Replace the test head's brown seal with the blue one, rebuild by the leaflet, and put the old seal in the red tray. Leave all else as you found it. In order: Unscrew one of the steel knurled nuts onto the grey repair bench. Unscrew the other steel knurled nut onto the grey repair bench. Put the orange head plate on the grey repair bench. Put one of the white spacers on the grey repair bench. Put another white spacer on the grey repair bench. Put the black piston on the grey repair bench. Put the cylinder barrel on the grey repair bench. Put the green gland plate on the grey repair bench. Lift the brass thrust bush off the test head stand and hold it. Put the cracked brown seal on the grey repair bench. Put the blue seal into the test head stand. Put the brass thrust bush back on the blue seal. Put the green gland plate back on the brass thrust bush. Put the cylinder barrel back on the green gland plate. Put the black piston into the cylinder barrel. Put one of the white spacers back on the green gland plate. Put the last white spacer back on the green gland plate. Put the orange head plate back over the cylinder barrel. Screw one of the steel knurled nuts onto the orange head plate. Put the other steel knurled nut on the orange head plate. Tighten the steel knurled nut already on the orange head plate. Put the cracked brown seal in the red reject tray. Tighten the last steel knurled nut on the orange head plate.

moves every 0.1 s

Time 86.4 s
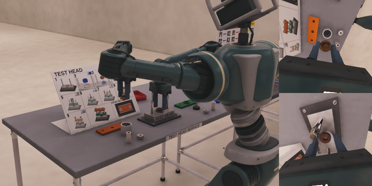C517 R526640645500600500567500426048e594573674 L483611598500600500566500425035e477557522

hold
hold
hold
hold
R500500500500500500460
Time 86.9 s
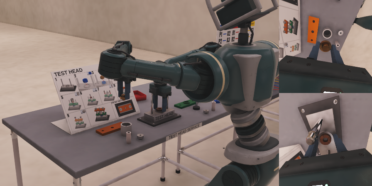C517 R526642645500600500567500426048e594573674 L484611598500600501566500425035e477557522

R500500500500500500460
R500500500500500500460
R500500500500500500463
hold
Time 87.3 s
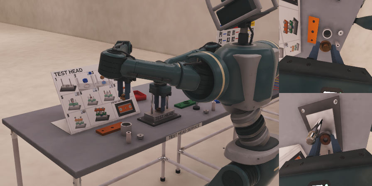C517 R526642645500600500567500426030e594573674 L484610598500600501566500425035e477557522

hold
R500499500
R500491500
R500482500
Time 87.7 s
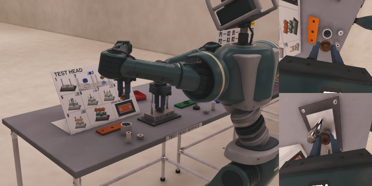C517 R526641645500600500567500426028e594573674 L484611598500600501566500425035e477557522

R500473500e502483501
R500467500e501479500
R500463500
R500463500
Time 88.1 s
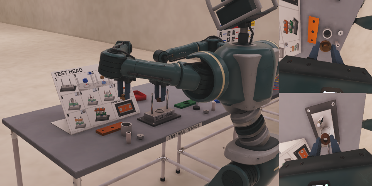C517 R526629645500600500567500426028e595564674 L484610598500600501566500425035e477557522

R500464500
R503466502
R514473510
R526482519
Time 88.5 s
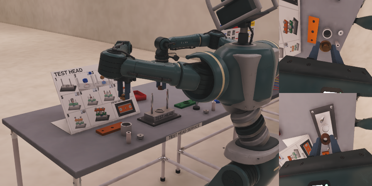C517 R527613646500600500567500426028e599557675 L483611598500600501566500425035e477557522

R536492526
R541499530
R543503531
R543506531
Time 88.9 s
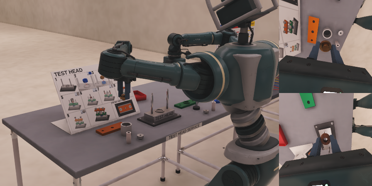C517 R546611660499600500567501426028e618558683 L484611598500600501566500425035e477557522

R542510531
R542512530
R542515529e545506503
R541518529
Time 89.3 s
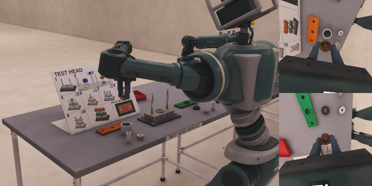C517 R565616673500600500567500426028e639561686 L484611598500600501566500425035e477557522

R539521528
R537525527
R535530526
R532535523
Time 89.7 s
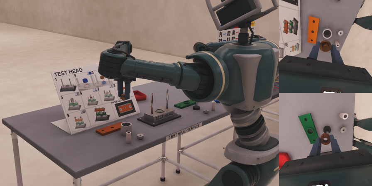C517 R582627685500600500567500426028e657567685 L484610598500600501566500425035e477557522

R526540519
R520543514
R512540509
R505533504
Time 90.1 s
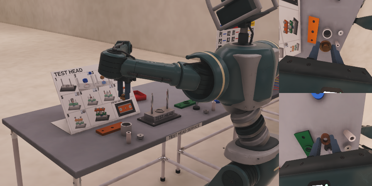C517 R591645691500600500567500426028e663573683 L484610598500600501566500425035e477557522

R502523501e496504501
R501514500
R499506500
R500502499
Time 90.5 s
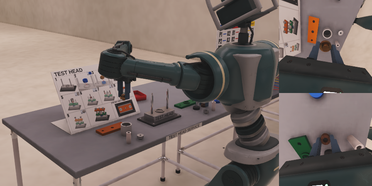C517 R591652691500600500567500426028e662575683 L484610598500600501566500425035e477557522

hold
hold
R500501500500500500521
hold
hold
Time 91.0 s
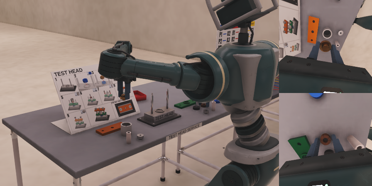C517 R591652691500600500567500426038e662575683 L484611598500600501566500425035e477557522

hold
hold
hold
R500496500
R500488500
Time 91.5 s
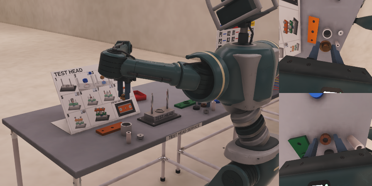C517 R591652691500600500567500426049e663575683 L484611598500600501566500425035e477557522

R504481502
R511476507
R522476515
R533482522
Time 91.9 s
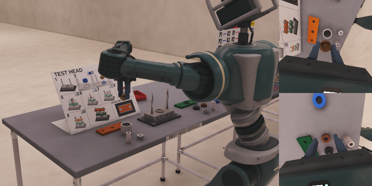C517 R596642695500600500567500426049e669572680 L483611598500600501566500425035e477557522

R539489526
R541495527
R534501522
R522509514
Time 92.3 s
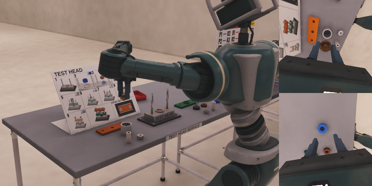C517 R613639705499600500567500426049e680572674 L484610598500600501566500425035e477557522

R511511507
hold
hold
hold
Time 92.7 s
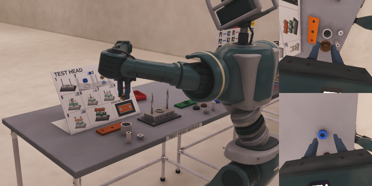C517 R616642707500600500567500426049e681572673 L484610598500600501566500425035e477557522

R497507503
R495513506500501499500
R496516505
R498516503
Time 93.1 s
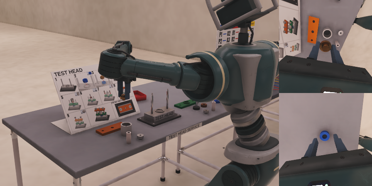C517 R614647709501600500567499426049e679573675 L483611598500600501566500425035e477557522

R499515501
R500512500
R500506500
hold
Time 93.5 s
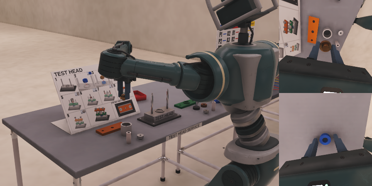C517 R614652709501600500567500425049e677574676 L484611598500600501566500425035e477557522

R500500501
hold
R500500500500500500460
R500500499500500500460
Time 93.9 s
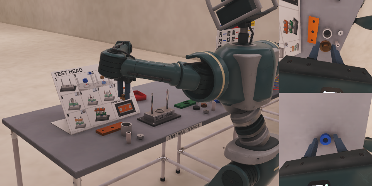C517 R614652709501600500567500425049e677574676 L484611598500600501566500425035e477557522

R500500500500500500460
R500500500500500500462
hold
R500500500
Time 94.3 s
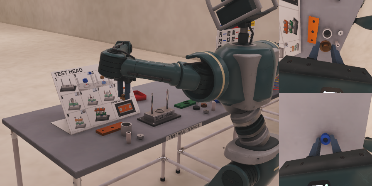C517 R614652709501600500567500426029e677574676 L484610598500600501566500425035e477557522

R500499500
R500492500
R499483499500499501500
R493473495
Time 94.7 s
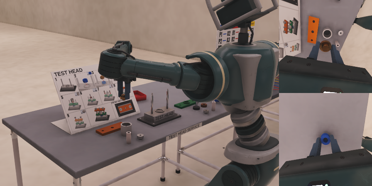C517 R614648709500600500567500426028e678574675 L484611598500600501566500425035e477557522

R486466490500499500500e498491502
R476465483e491490506
R469469477500498500500e484491509 Le501499500
R465474474500497500500
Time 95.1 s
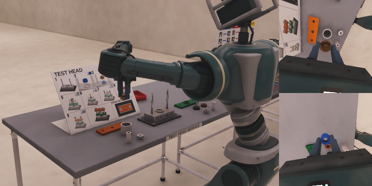C517 R604634702500600501569501427028e675570677 L484611598500600501566500425035e477556522

R463476472
R461478471499498500500
R460481471499497500500
R460483471500497500500
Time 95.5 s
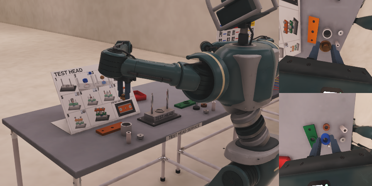C517 R589625691500600500571500430028e662567683 L484610598500600501566500425035e477556522

R460485471500497500500
R460486470500497501500
R459487470500497501500e457488504
R459488469499497500500
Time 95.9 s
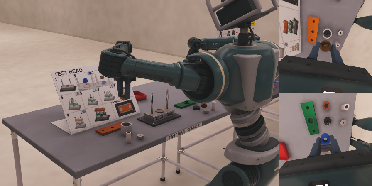C517 R571618678500600501574501433028e644562686 L484611598500600500566500425035e477556522

R459489469499497500500
R459491469500497501500
R459492470500497501500
R459492470500497500500
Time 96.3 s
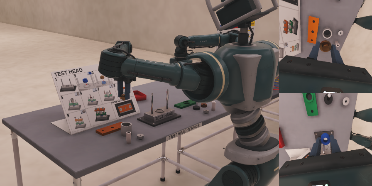C517 R551613663500600500577500437028e623559685 L484611598500600500566500425035e477556522

R459494469500498500500
R458497469500498501500
R460500470500498501500e458496480
R468507476
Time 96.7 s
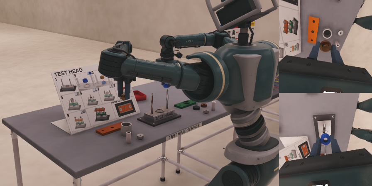C517 R532612650501600500579500439028e602558677 L484611598500600500566500425035e477556522

R477516483500499501500
R489529492
R497538498
R500542500
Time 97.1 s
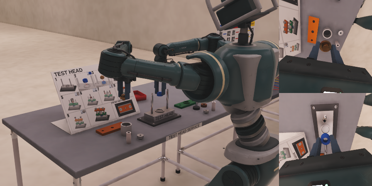C517 R526623645500600500580500440028e595563674 L484610598500600501566500425035e477556522

R501541501
R501533501
R500523500
R500512500
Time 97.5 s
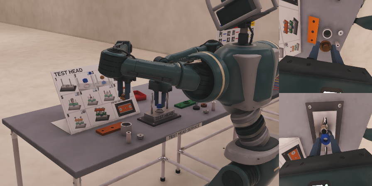C517 R526638645500600500580500440028e595571674 L484610598500600501566500425035e477556522

hold
hold
hold
R500503500500504500500
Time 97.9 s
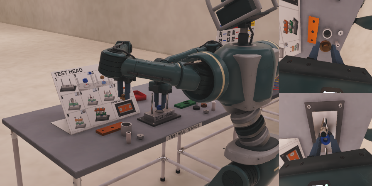C517 R526639646500600500580500439028e595571674 L484611598500600501566500425035e477556522

R500505499500509500500
R500506499500513500500
R500505500500516500500
R500504500500517500500
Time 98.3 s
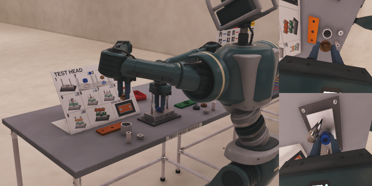C517 R526641645500600500565500424028e594573674 L484611598500600501566500425035e477556522

R500504500500516500500
R501503500500510500500
hold
hold
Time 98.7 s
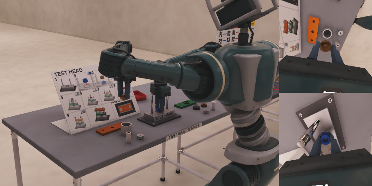C517 R526642645500600500555500416028e594573674 L484610598500600501566500425035e477556522

R500502500500500499521
hold
hold
hold
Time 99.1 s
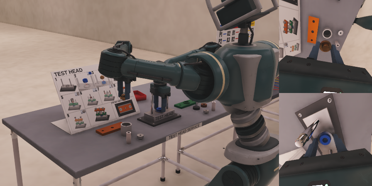C517 R526642645500600500555500416049e594573674 L484610598500600501566500425035e477556522

R500499501
R500492501
R500481500 L501499501
R500469499 L507498508
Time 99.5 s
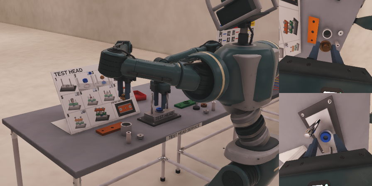C517 R526636645500600500555500416049e594571674 L484610598500600501566500425035e477556523

R500461499 L515497517500499500500
R500457500 L523496526499497500500
R501458501500500500521 L529495533500496500500
R504464506 L532495536500496500500e504487541
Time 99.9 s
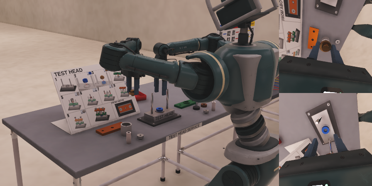C517 R527618646500600501555501416055e596562674 L495609610500600500569500428035e477553535

R509473513500499500500 L532496537500496500500
R519486525500498500500 L532496537501496500500
R528497536500498500500e535497518 L532497537501495500500
R532504541500497500500 L532499537500495500500
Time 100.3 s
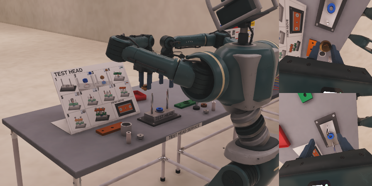C517 R536613658500600501557501418070e606559679 L509607626500600500575500433035e481549554

R533509542500497500500 L532500537500495500500
R532513542500497499500 L532503536501496500500e519498540
R531515541500496499500 L531506535501496500500e521499538
R531518539500496500500 L524513527e517505531
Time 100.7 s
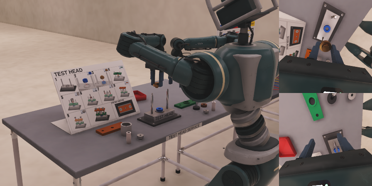C517 R550619676500600500562500421070e623562685 L523609642500600500579500438035e490548573

R530520539500497500500 L516521519500498499500e511509521
R529524537500497499500 L507529509
R527527536501497500500 L502535502501500500500
R525533532501497500500 L500539499
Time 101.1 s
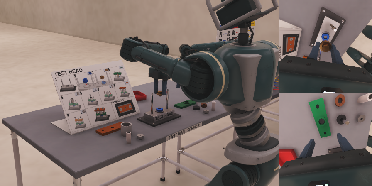C517 R562628690500600500565500424070e637568687 L526621645500600500579500439035e492554579

R521537526500498500500 L499538499
R512534516500499500500 L499530500
R505526507 L500521500
R502514501 L500511499
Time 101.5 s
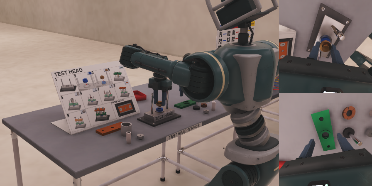C517 R568644698500600500567500425070e641574687 L526636645500600500579500439035e492562581

hold
R500500500 L500499500
hold
R499501500500499500500 L500500500e502496502
R499506500 L500503500500504500500
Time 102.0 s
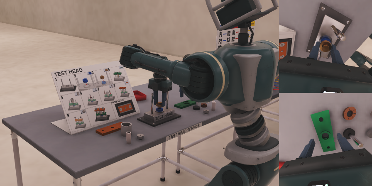C517 R568644698500600500567500426070e641574687 L526636645500600500579500439035e492562581

R500512500e498500500 L500505501500509500500
R500515500e497501500 L500507500499513500500
R500515500e496505500 L500506500500516500500
R501513500e497506500 L500506500500517500500
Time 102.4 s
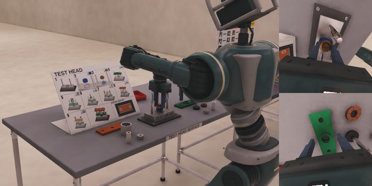C517 R568649698500600500567500426070e639576687 L526638645500600500569500428035e492563581

R500510500e498504500 L500505500500516500500
R500506500e498502500 L500502500500510500500
Re499501500
hold
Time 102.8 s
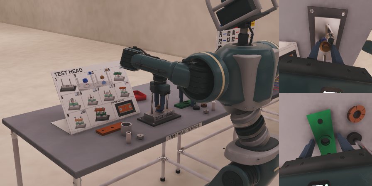C517 R568653698500600500567500426070e639577687 L526640645500600500554500416035e492564581

hold
R500499500500500500460 L500501500500500500515
R500499500500500500460
R500500500500500500460
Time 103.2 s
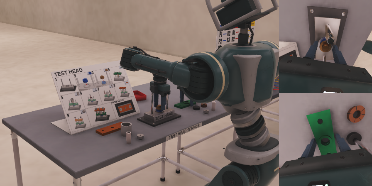C517 R568653698500600500567500426061e639577687 L526640645500600500554500416046e492564581

R500500500500500500460
R500500500500500500460
R500500500500500500490
R500499500500500500490 L500498500
R500493500500500500490 L500490500
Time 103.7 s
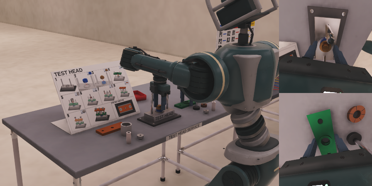C517 R568653698500600500567500426053e639577687 L526640645500600500554500416050e492564581

R499485499 L500480500
R497473497 L501469500
R496463494 L500460500
R491458488 L500456500e502476496
